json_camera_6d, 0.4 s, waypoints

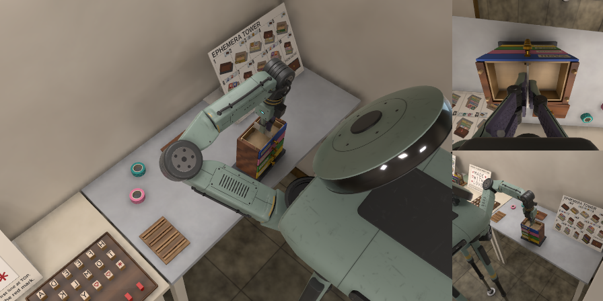R 121 -74 1309, -8 54 84, -62 63 -47, 2. Base. Camera 2005, 0 -59 -81
{"arm": {"position": [0.121, -0.074, 1.309], "rotation": [0.778, 0.559, -0.286, -0.623, 0.628, -0.466], "gripper": 0.002}, "base": [0.000, 0.000, 0.000]}

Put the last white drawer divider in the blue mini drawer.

{"arm": {"position": [0.119, -0.071, 1.318], "rotation": [0.783, 0.514, -0.351, -0.622, 0.633, -0.460], "gripper": 0.000}, "base": [0.000, 0.000, 0.000]}
